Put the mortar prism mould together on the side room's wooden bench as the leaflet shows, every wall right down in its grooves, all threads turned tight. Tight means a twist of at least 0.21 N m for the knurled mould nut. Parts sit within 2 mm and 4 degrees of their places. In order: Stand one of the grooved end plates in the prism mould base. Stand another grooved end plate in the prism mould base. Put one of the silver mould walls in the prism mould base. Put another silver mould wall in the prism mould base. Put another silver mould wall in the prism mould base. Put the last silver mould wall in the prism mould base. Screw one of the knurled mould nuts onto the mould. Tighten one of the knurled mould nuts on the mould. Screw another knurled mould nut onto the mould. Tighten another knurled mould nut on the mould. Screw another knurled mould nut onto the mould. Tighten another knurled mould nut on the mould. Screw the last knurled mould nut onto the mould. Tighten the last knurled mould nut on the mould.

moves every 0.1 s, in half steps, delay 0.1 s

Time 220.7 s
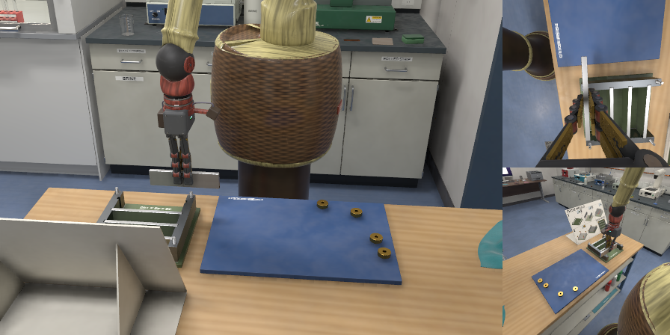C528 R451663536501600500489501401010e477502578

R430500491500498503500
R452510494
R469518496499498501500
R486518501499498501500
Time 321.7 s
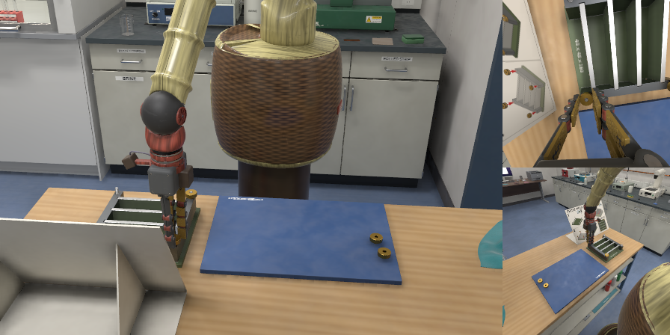C528 R456673489500600501523499597026e484528556

hold
R501496501499504501500
hold
hold
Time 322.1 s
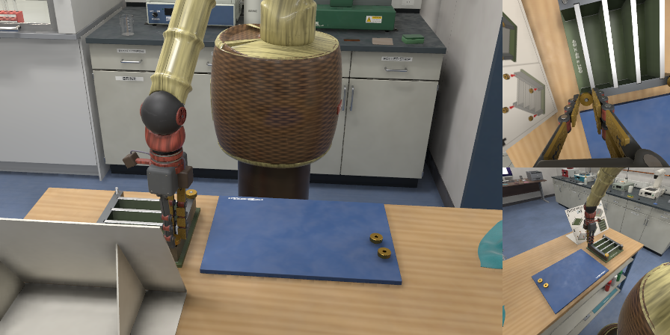C528 R456673489500600501526499597026e484528556

R501496501500538500500
R500496503500574500500
R499496501500592500500
R499496501500594500500
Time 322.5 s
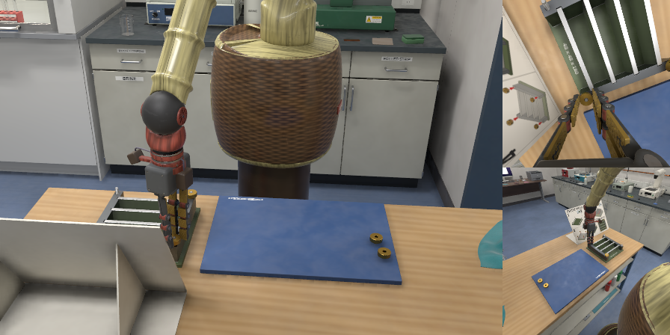C528 R456673489500600501556499583027e484528556

R500498503499594501500
R500496503499590501500
R499496501500572500500
R500496503500550500500
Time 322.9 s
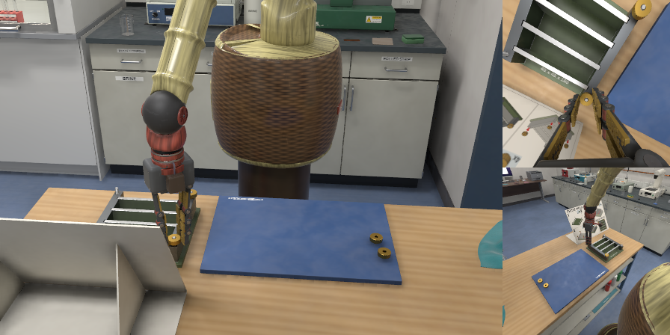C528 R456673489500600501595500532027e484528556

R500498503500530500500
R499496501500516500500
R499496501500510500500
hold
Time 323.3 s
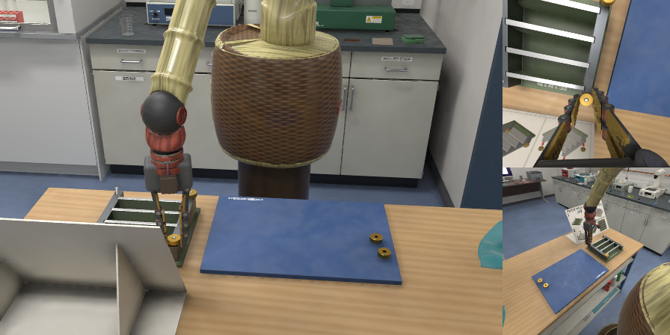C528 R456673489500600501599499513026e484528556

R499496501499504501500
hold
hold
R499496501500538500500
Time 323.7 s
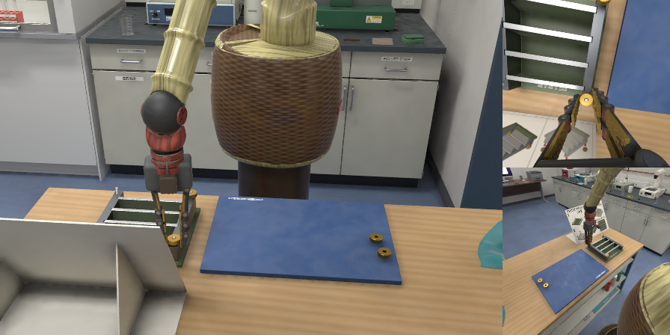C528 R456673489500600501599500510026e484528556

R500496503500574500500
R499496501499592501500
R500496503499592501500
R500496503500592500500
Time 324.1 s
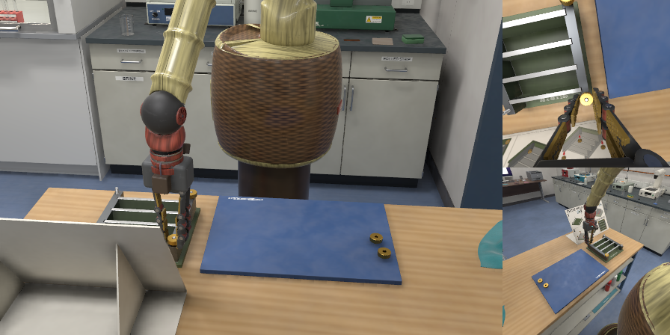C528 R456673489500600501588501453027e485527556

R500496503500588500500
R500498503500572500500
R500498503500552500500
R500496503500532500500
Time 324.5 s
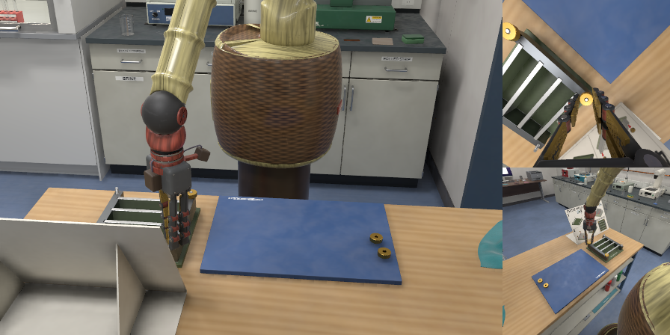C528 R456673489500600501554501416027e484528556

R500496503500516500500
R500496503499508501500
R500496503499508501500
hold
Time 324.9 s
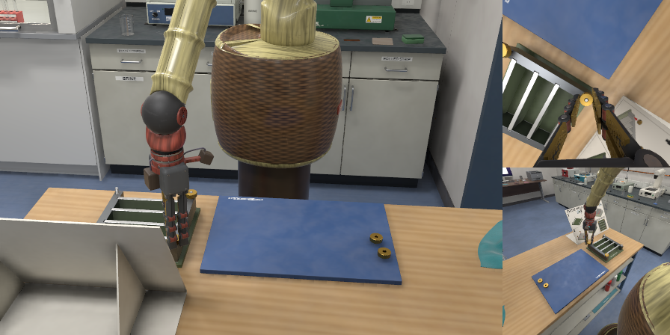C528 R456673489500600501547501412026e485527556

hold
hold
hold
R499496501500500500516
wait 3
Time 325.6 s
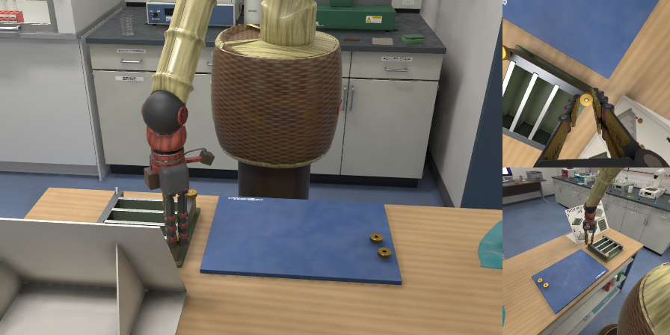C528 R456673489500600501546501411026e484527556

hold
R502498504
hold
hold
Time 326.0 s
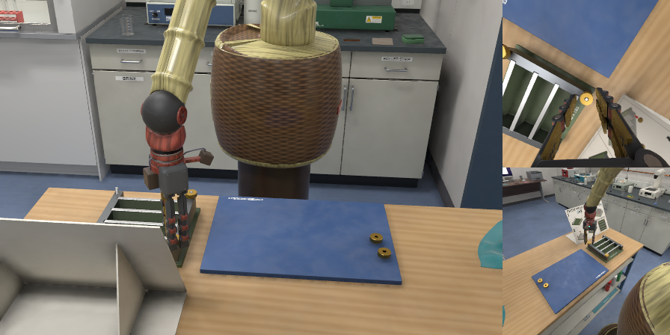C528 R456673489500600501546501411042e484527556

hold
hold
R500484503500500500504
R506470503500498500500
R536462505500488500500
